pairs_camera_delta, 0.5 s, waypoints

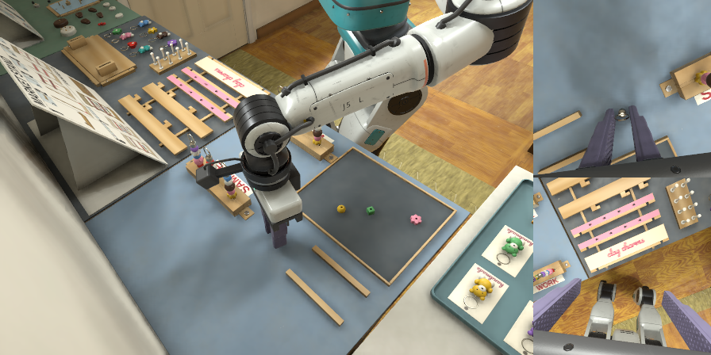R -68 -448 776, 8 64 77, -18 -75 64, 128. L 16 102 623, 9 64 76, -39 -68 62, 23. Base. Camera 565, -8 -64 -77

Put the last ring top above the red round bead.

R: position x=+0 y=+0 z=+0 | L: position x=+2 y=-31 z=-6 rotation rx=+0.3 ry=+0.4 rz=+0.4 grip=-8 | base forward=+1 left=+0 turn_left=+0.0
